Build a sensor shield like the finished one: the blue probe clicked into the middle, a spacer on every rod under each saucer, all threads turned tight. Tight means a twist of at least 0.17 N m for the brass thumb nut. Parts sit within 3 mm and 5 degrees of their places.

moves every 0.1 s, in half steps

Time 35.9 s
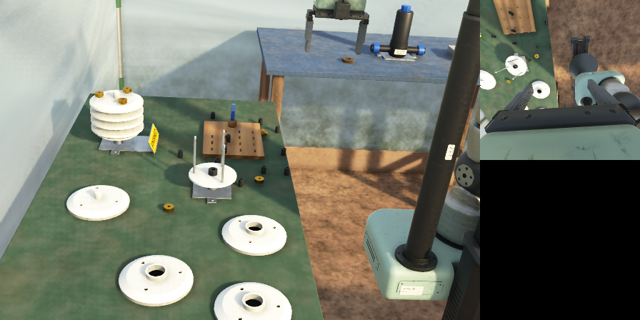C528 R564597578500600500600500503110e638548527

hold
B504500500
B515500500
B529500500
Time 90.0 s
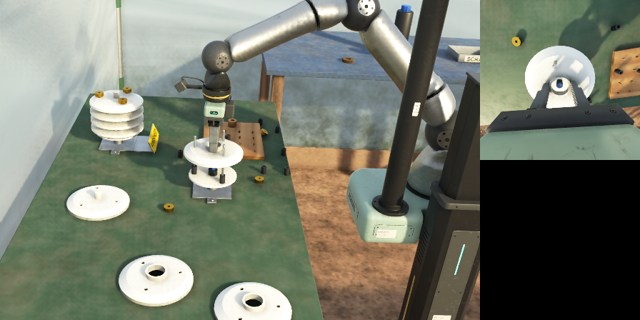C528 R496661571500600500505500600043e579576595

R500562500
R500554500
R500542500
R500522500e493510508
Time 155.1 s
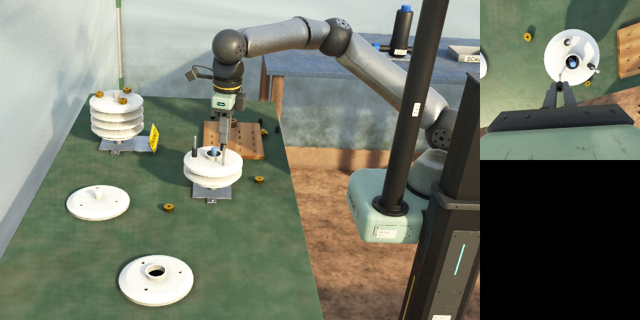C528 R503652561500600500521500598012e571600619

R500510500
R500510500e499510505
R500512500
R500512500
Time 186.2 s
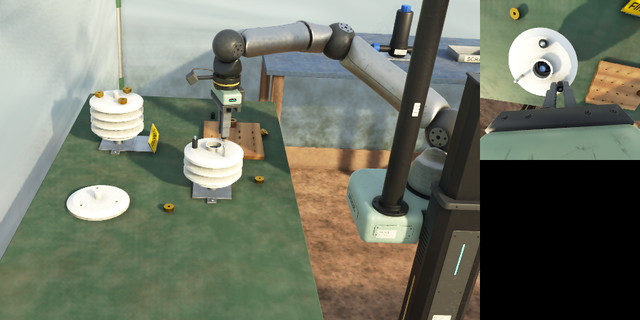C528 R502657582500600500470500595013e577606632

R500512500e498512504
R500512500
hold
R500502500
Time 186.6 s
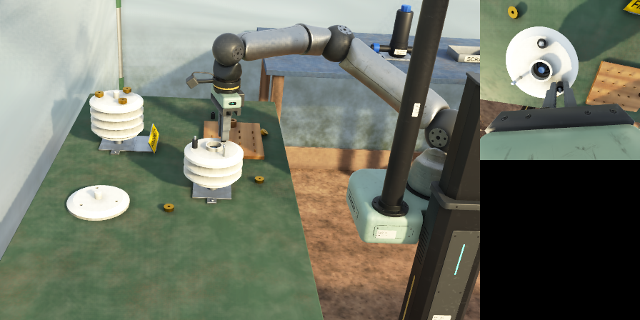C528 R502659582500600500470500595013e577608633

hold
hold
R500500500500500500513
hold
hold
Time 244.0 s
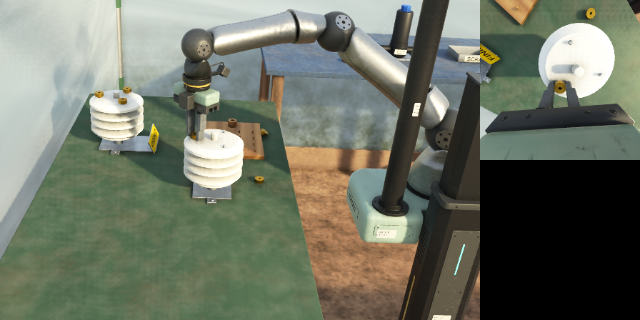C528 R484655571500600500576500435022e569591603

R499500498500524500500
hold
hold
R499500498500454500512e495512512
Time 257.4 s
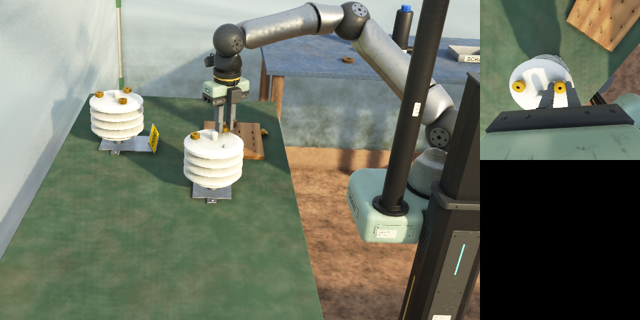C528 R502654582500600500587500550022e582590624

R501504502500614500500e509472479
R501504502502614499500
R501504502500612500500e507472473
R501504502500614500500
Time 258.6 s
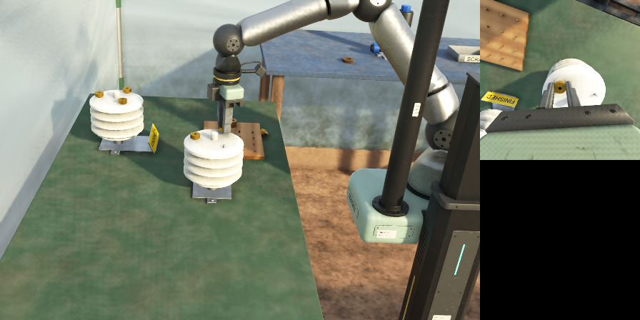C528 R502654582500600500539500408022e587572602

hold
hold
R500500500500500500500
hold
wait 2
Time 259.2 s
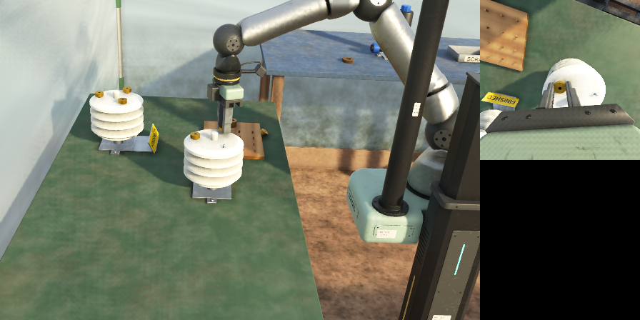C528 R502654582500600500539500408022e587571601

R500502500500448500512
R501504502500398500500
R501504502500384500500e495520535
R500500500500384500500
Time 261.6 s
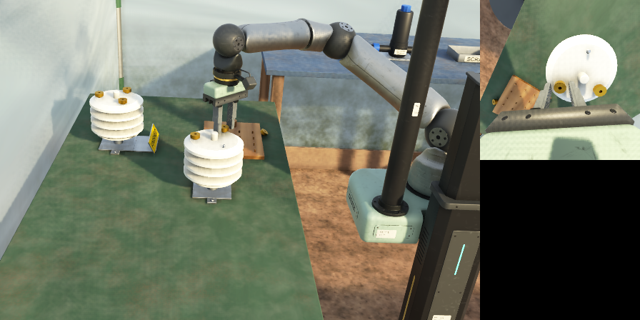C528 R502654582500600500428500431034e577605632

R500500500500432500500
R500502500500476500500
hold
hold
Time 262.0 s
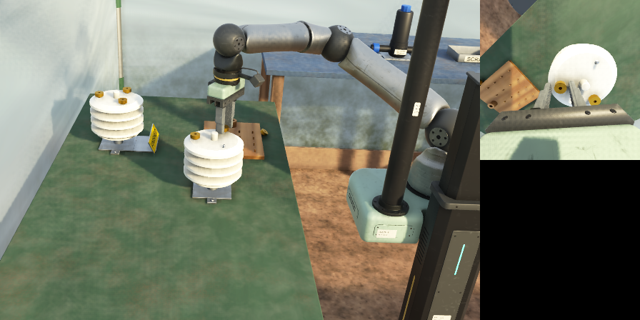C528 R502654582500600500452500412034e576608632

R499500498500550500466
R500500500500600500500e507476492
R500500500500618500500
R500500500500618500500e508472491
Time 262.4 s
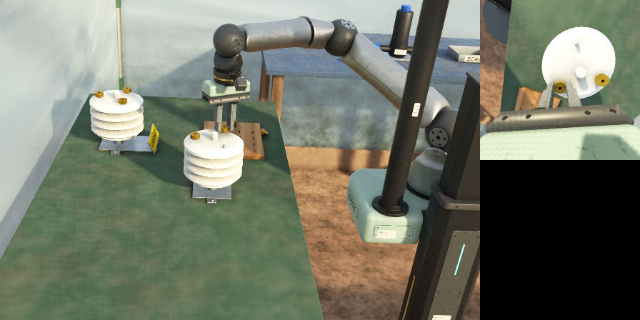C528 R502654582500600500407500464024e578603631

R500500500500618500500
R500500500500618500500e509470488
R500500500500618500500
R500500500500618500500e509470483
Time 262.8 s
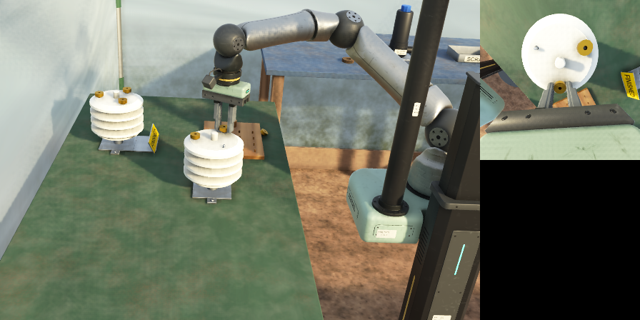C528 R502654582500600500409500540024e580596628

R500500500500618500500
R500500500500618500500e508470482
R500500500500618500500
R500500500499618498500
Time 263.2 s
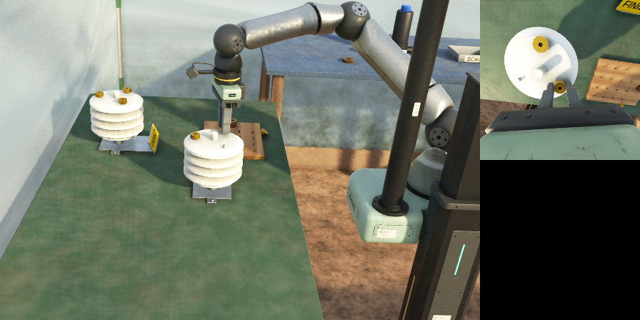C528 R502654582500600500486500599024e582589624

R500500500499618498500e508470474
R500500500500616500500
R500500500500618500500e508472474
R500500500500618500500
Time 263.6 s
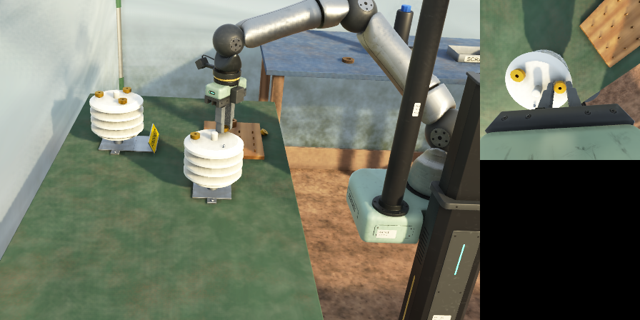C528 R502654582500600500568500573024e584583618

R500500500500618500500e509472472
R500500500500618500500
R500500500500616500500
R500500500500616500500e507478468
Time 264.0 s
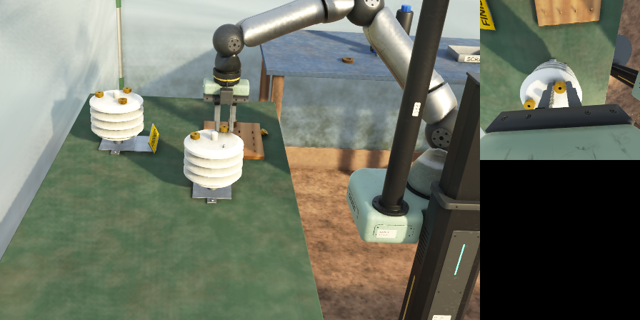C528 R502654582500600500600500504024e586576611

R500500500500618500500
R500500500500618500500e505482469
R500500500500618500500
R500500500500610500500e505476449
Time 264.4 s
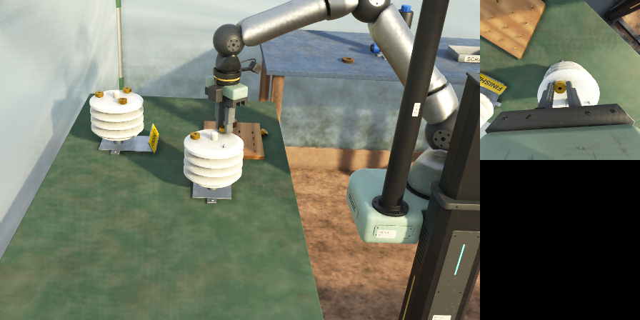C528 R502654582500600499557500418024e587572604

R500500500502568499500
R500500500502524499500
hold
hold
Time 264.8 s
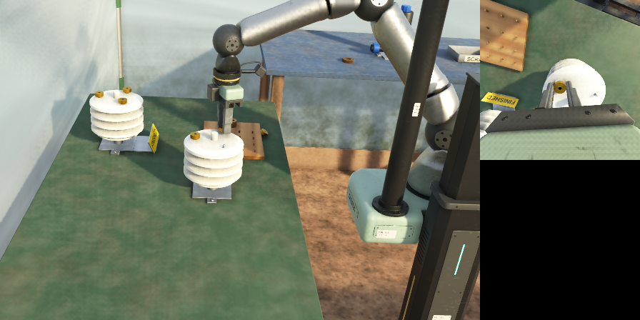C528 R502654582500600500539500408024e587570599

R500500500500450500510
R500500500500400500500
R500500500500382500500
R500500500500382500500
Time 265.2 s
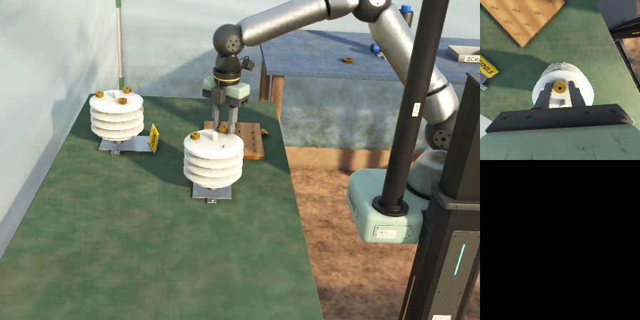C528 R502654582500600500590500456034e587572603

R500500500500382500500e495518535
R500500500500382500500
R500502500500382500500
R500500500500382500500e492524535
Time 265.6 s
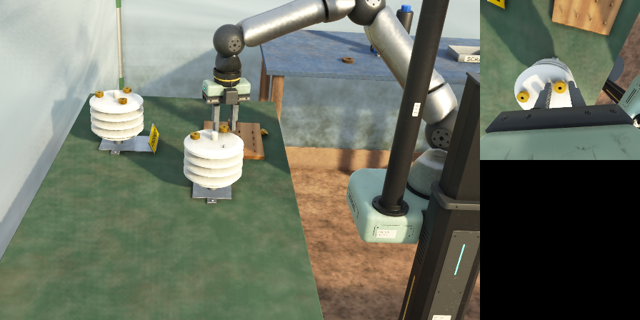C528 R502654581500600500595500532034e586576610

R500500500500382500500
R501500502500382500500
R500500500500384500500e490530531
R500500500502384499500
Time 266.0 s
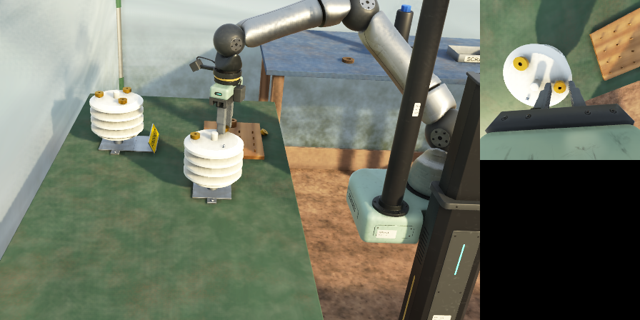C528 R502654582500600500534500594034e585581617

R500502500500382500500e489532529
R499500498500382500500
R500502500500384500500e488534528
R500500500500382500500
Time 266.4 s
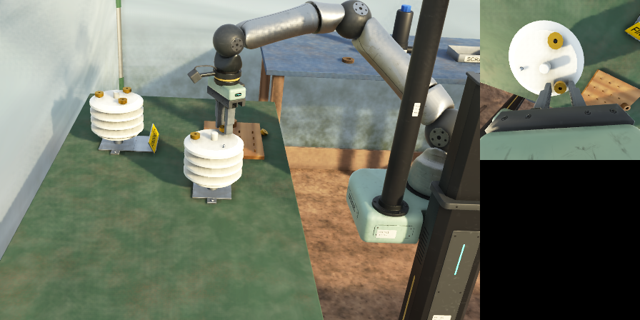C528 R502654581500600500439500579034e582588623

R501500502500382500500e488534523
R500500500502382499500
R500502500502382499500e489534518
R500500500500382500500
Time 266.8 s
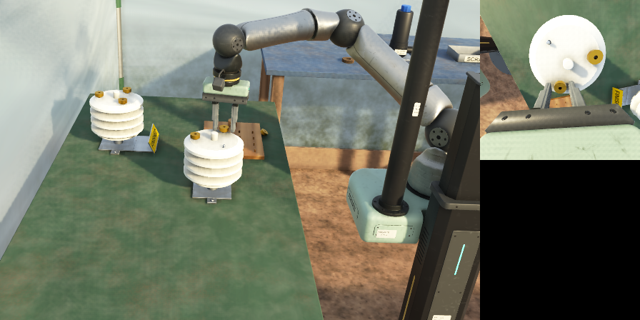C528 R502654582500600500400500501034e580596628

R500500500500384500500e491534517
R500500500500384500500
R500502500500382500500e491530512
R500500500500390500500
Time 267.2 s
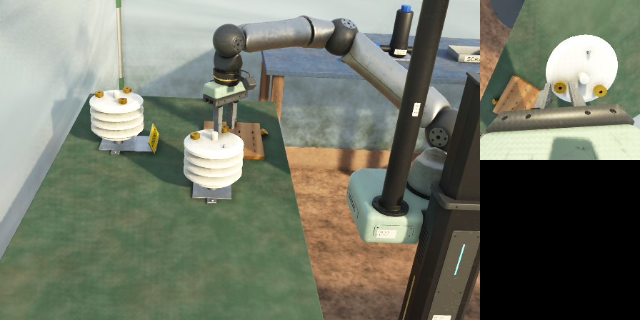C528 R502654582500600500436500423034e578602631

R500500500500432500500
R499500498500476500500
hold
hold
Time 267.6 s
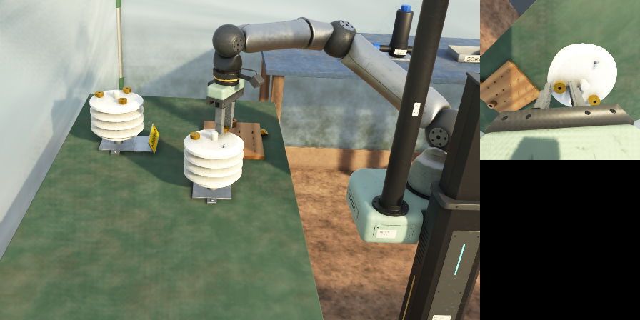C528 R502654581500600500452500412034e577604631

R501500502500550500466e503496501
R501500502500600500500
R500500500500618500500e510470490
R500500500500618500500
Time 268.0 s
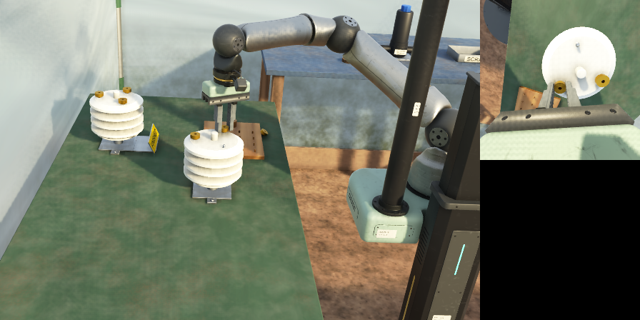C528 R502654582500600500407500464022e578600630

R500500500500618500500e511470487
R500500500500618500500
R500500500500618500500e511468482
R500500500500618500500
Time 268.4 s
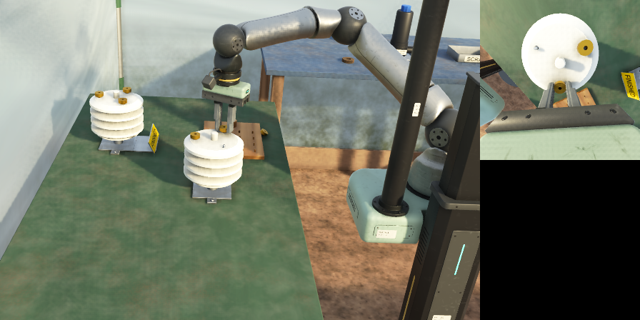C528 R502654582500600500414500550022e581593626

R500500500500618500500e509468479
R500500500500618500500
R500500500500618500500e507470475
R500500500500618500500
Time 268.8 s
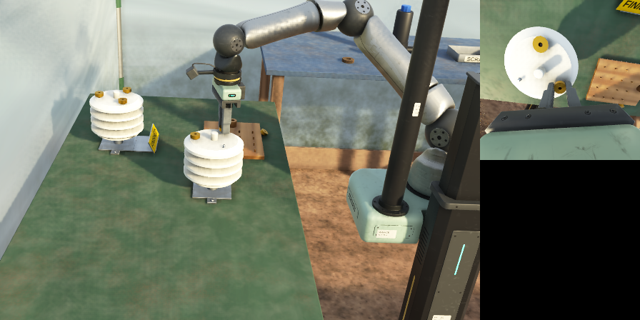C528 R502654582500600500475500597022e583586622

R500500500500618500500
R500500500500618500500e506472471
R500500500500618500500
R500500500500616500500
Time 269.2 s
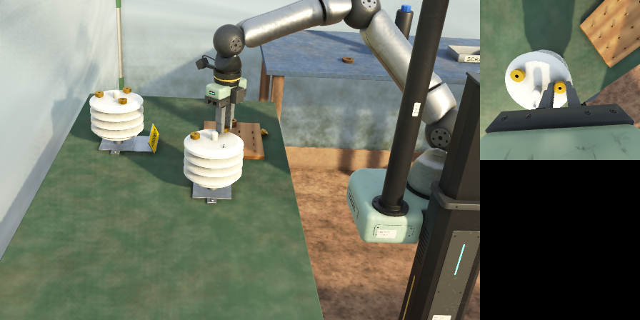C528 R502654582500600500568500573022e585580615

R500500500500616500500e505478469
R500500500500618500500
R500500500500618500500
R500500500500618500500e503480468
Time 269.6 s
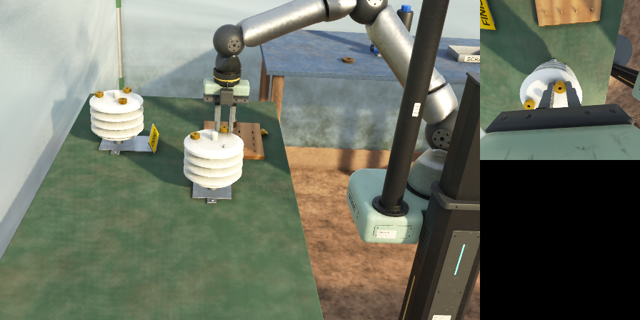C528 R502654582500600500600500493022e586574607

R500500500500618500500
R500500500500618500500
R500500500500618500500
R500500500500608500500
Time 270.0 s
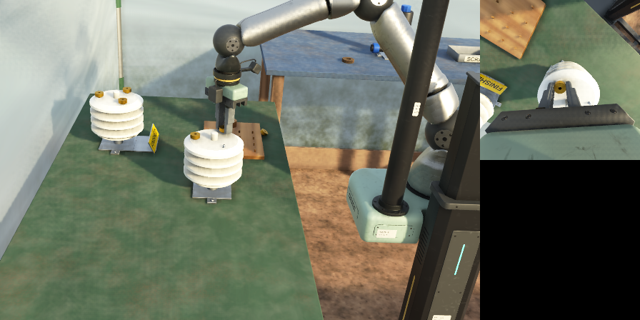C528 R502654582500600500565500424022e587570600

R500500500500568500500e502490471
R500500500500524500500
hold
hold
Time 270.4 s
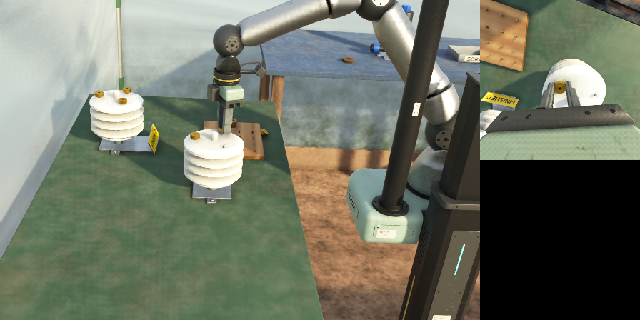C528 R502654582500600500539500408022e588569596

R500500500500450500512
R500500500500400500500
R500500500500382500500
R500500500500382500500e495516535
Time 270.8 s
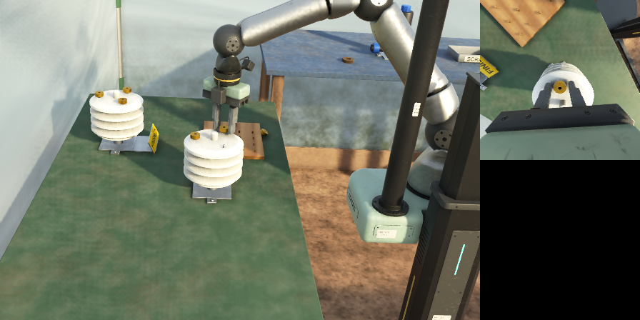C528 R502654581500600500590500456034e587570600

R500500500500382500500
R500500500500382500500
R500500500500382500500
R500502500500384500500e493524536
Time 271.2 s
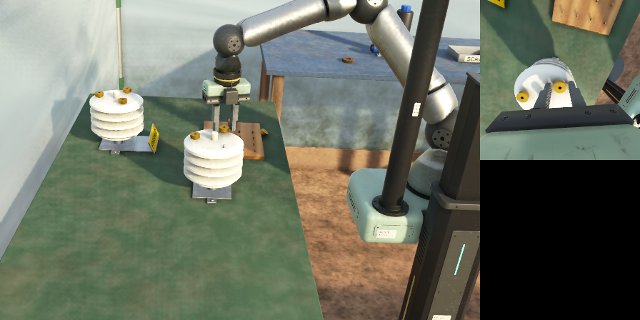C528 R502654582500600500591500543034e586574607

R500502500500384500500
R500500500502382499500
R500500500500382500500e491526533
R500500500500382500500
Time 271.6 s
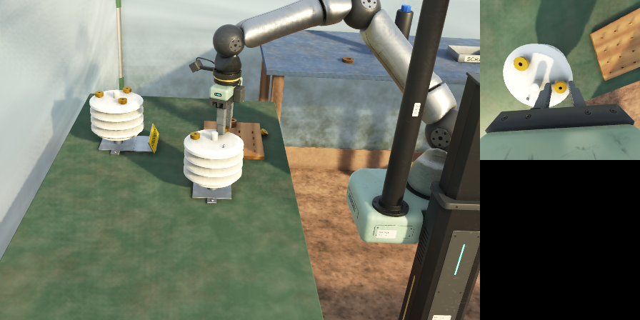C528 R502654582500600500524500597034e585579615

R501500502500382500500e491530533
R499500498500382500500
R498502501500384500500e489534529
R500502500500384500500
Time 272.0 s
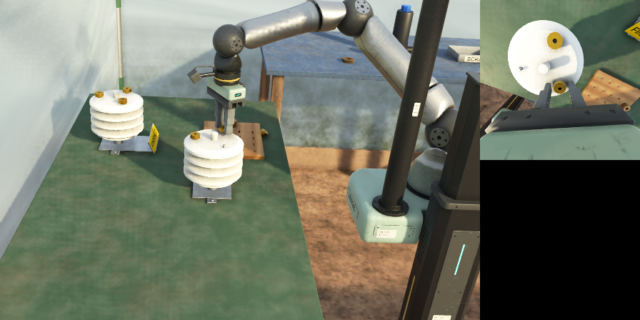C528 R502654581500600500439500579034e583586621

R502500499500382500500e489532525
R500500500500382500500
R500500500500382500500e489534520
R500500500501382502500
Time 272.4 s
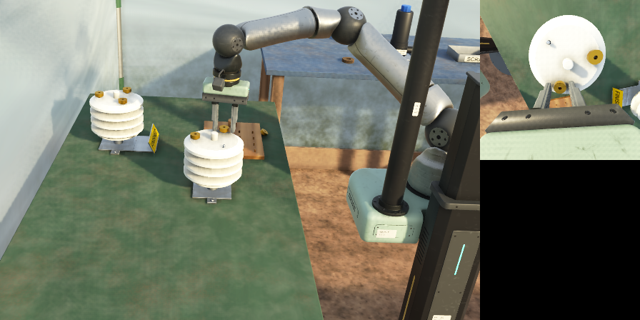C528 R502654582500600499400500502034e581593627

R500500500501382502500e489534518
R500500500502382499500
R500502500502384499500e489532513
R502500499500392500500
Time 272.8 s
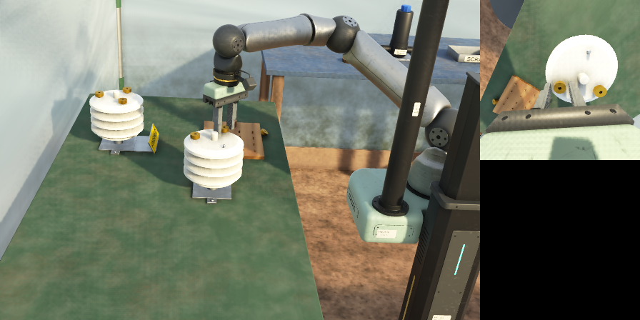C528 R502654581500600500428500431034e578600630

R500500500500432500500
R500500500500476500500
hold
hold
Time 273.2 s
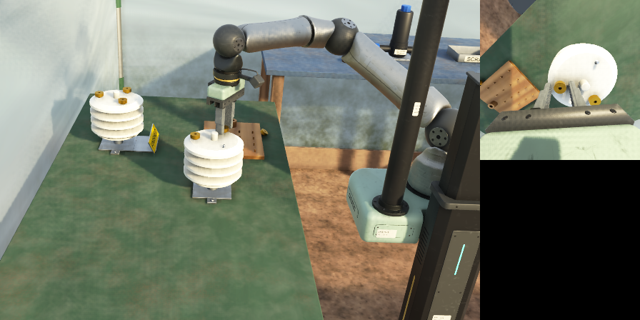C528 R502654582500600500452500412034e578602631

R500502500500550500466e502492496
R500502500500600500500
R500500500500616500500e509472488
R500500500500616500500
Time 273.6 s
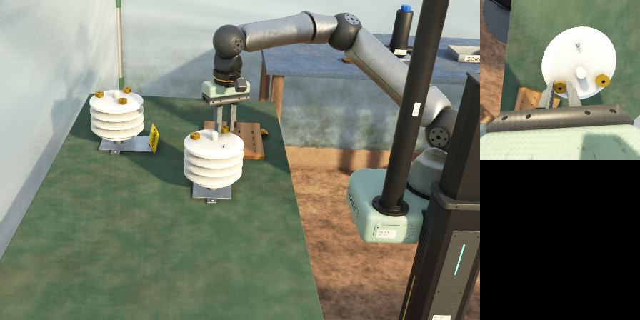C528 R502654582500600500411500454024e579598629

R500500500500618500500e510468485
R500500500500618500500
R500500500500618500500e510468481
R500500500500618500500
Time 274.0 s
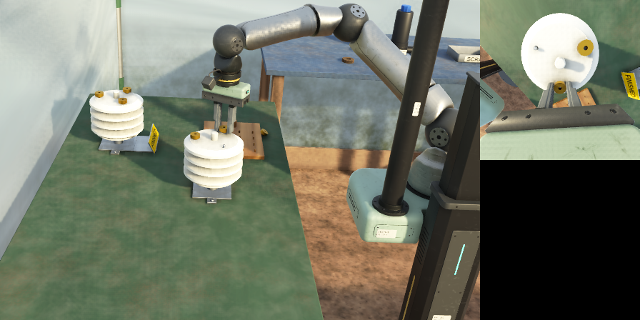C528 R502654582500600500409500541024e581591625

R500500500500618500500
R500500500500618500500e508470474
R500500500500618500500
R500500500500618500500e507472473
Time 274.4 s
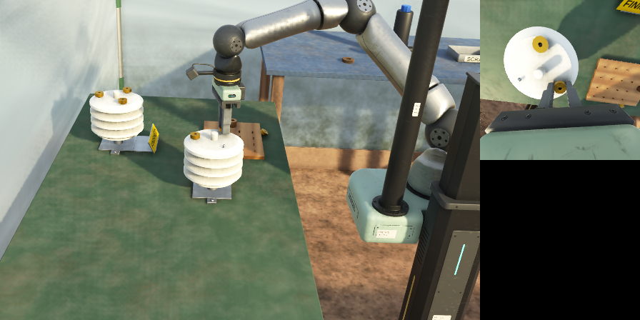C528 R502654582500600500486500599024e584584619

R500500500500618500500
R500500500500618500500
R500500500500618500500e505476469
R500500500500618500500
